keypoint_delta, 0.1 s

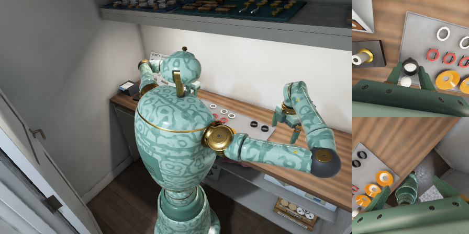R 406 685 680, -1 100 -1, 28 -1 -96, 110. L 30 810 1213, 0 100 -1, 73 -1 -69, 42. Base. Camera 1772, -7 63 78, 99 10 0

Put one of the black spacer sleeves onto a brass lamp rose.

R500500500500500500500500500 L452501526496501505499500495 B500500500
